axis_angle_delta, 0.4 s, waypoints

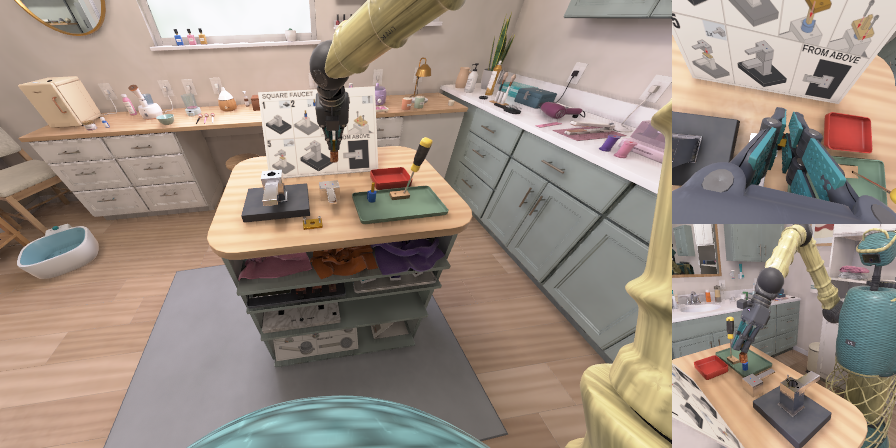R 838 -51 184, 50 -2 -87, -5 -100 0, 8. Base. Camera 133 -35 463, 76 -2 -65, -4 -100 -2

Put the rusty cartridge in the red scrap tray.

position: 4.2 -13.7 -3.2; rotation: 0.04 0.07 -1.00 6.1; gripper: 0.0
base: 0.0 0.0 0.0
